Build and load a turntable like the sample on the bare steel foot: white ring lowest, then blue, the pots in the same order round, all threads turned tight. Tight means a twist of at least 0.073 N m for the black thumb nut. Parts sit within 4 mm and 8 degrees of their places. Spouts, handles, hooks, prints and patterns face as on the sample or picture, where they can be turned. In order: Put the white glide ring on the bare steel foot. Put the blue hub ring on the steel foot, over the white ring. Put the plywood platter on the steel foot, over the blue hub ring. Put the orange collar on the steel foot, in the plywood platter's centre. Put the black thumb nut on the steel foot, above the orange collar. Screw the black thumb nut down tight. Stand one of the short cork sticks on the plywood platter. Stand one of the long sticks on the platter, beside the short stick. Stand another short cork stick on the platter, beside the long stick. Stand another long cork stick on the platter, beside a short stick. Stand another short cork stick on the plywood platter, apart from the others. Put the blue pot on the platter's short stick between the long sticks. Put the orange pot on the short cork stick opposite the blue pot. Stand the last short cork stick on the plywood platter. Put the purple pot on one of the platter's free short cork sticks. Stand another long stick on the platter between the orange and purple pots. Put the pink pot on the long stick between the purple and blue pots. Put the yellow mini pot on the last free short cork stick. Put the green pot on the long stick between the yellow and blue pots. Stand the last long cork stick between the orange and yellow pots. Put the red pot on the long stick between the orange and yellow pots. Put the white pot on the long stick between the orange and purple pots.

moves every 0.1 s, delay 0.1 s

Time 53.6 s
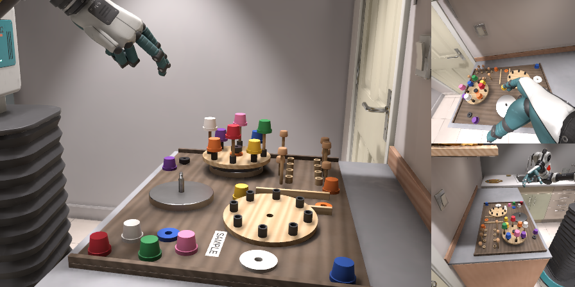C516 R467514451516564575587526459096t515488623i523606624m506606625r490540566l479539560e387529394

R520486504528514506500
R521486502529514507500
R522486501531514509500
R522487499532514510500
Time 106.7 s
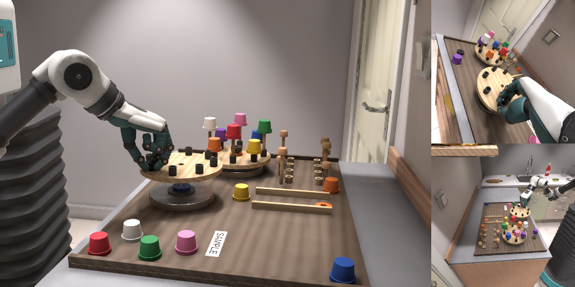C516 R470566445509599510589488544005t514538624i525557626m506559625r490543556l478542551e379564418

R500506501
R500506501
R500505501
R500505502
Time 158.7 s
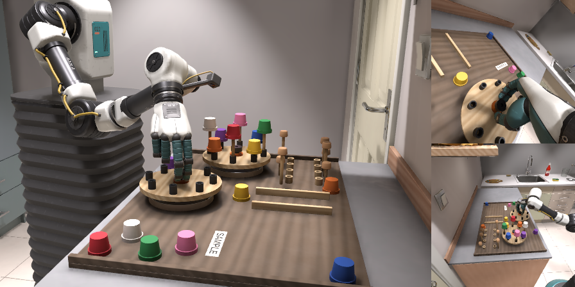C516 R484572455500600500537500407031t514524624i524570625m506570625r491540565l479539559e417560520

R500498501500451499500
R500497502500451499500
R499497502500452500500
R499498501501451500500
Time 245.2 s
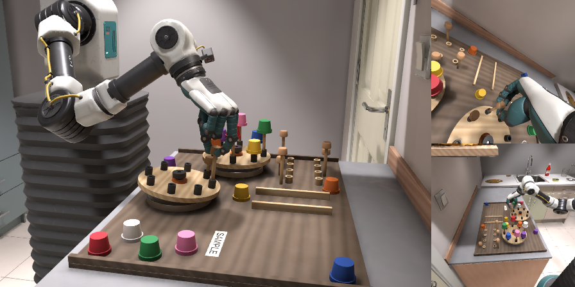C516 R502559451494600500584505447010t513533624i524558626m505558624r490543556l478542551e420550486

hold
hold
R499511501
R500507501
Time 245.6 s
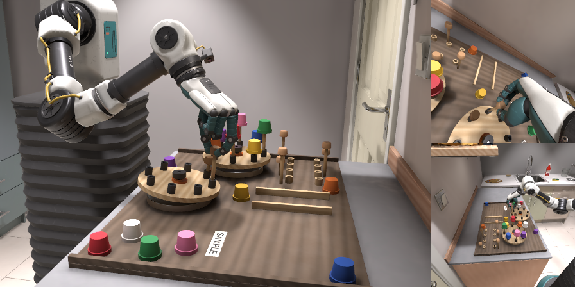C516 R502559451493600500584506447010t513533624i524558626m505558625r490543556l478542551e420550486

R501504501
R500502502
R498499502500500498500
R496497502499500495500t504520493i498490496m500491496
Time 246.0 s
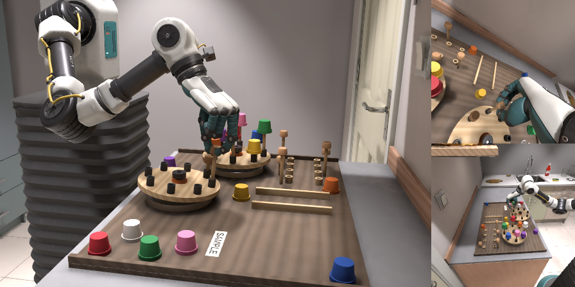C516 R502558451494600501584506447010t513533624i524558626m505558625r490543556l478542551e419550485

R493496502499500494500t501507498i499496499m500497499
R493495503499500494500t500499500i500501500m500501500
R495495504499500496500t500497500i500503500m500503500
R498496503t500495500i500505500m500505500
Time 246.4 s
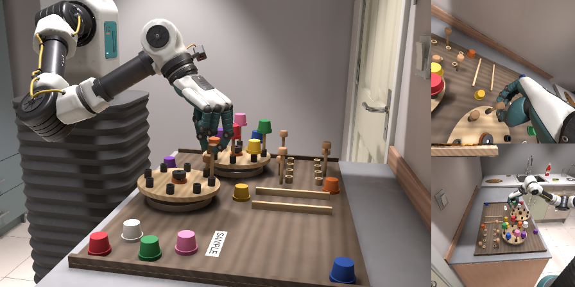C516 R500557451502600499585498447014t513530624i525559626m505560625r490543556l478542551e409547481

R500497502500500499500t501490500i500513499m500511500r500498504l500498504
Rt502492500i499511499m501509500l500499503
Rt502496500i499506500r500498507l501498506
R500498501t501500500r500500504
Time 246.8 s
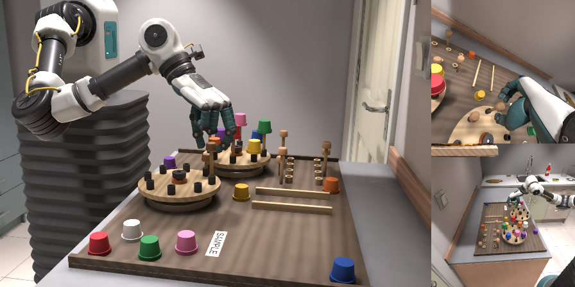C516 R500556451502600499585498447034t514522624i524571625m506570625r490541560l478540555e408546480

Rr500500504l500500503
R502494503r500500502l500500502
R505489505r500500502l500500502
R512485511
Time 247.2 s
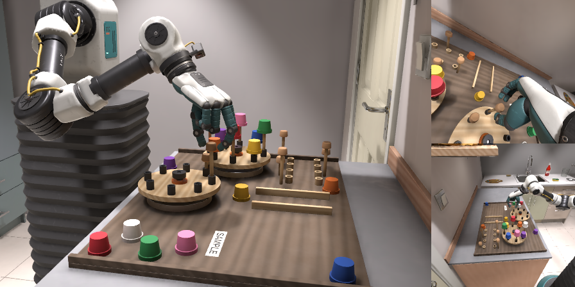C516 R501554452502600499585497447033t515523624i524570626m506570625r490541564l478539559e411547481

R520485517r500499501
R529489525r500499501
R535495530
R537499532500500501500
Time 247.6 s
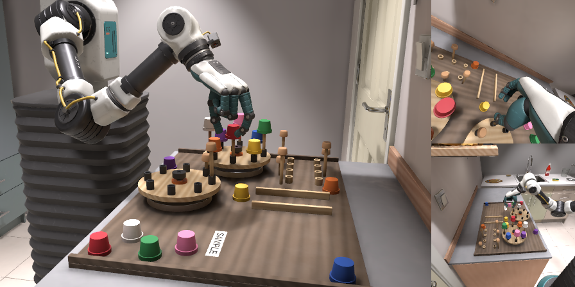C516 R513550461503600499585498447033t515523624i524570626m506570625r490540566l478539559e433554495

R538500532
R537501532
R537502532
R537503531
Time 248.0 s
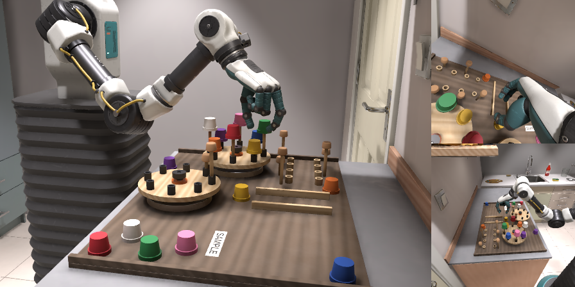C516 R530552475501600500585499447033t515523624i524570626m506570625r490540566l478539559e453553515

R536504531
R536505532500500500500
R537505532
R537506531
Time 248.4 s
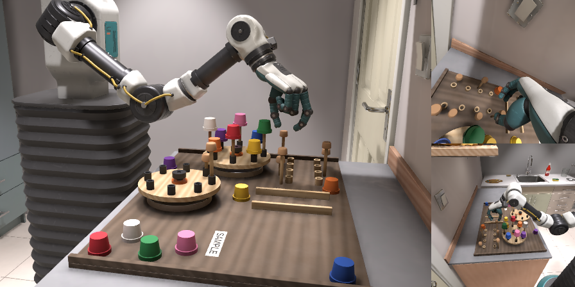C516 R547554488501600500585499447033t515523624i524570626m506570625r490540566l478539559e464547529

R537507531500500500500
R535509531
R534512530
R530515526
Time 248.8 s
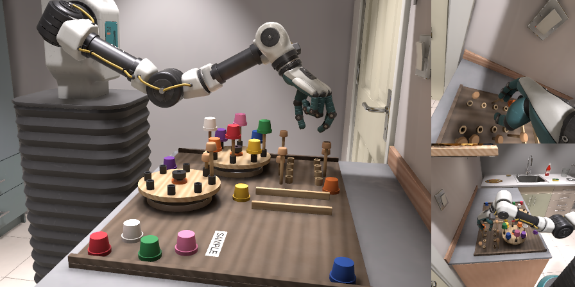C516 R563559501500600500585500447033t515523624i524570626m506570625r490540566l478539559e472538539

R524517521
R516514515
R509510510500499500500
R503503504
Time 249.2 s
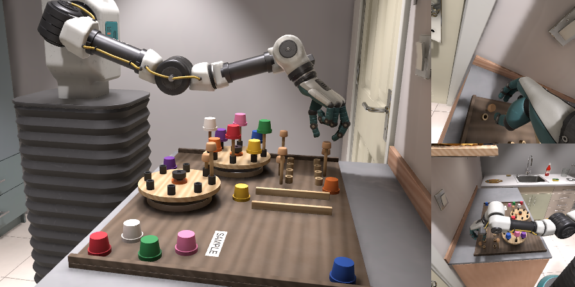C516 R572566508500600500585500447033t515523624i524570626m506570625r490540566l478539559e475532542

hold
hold
hold
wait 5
R498498500
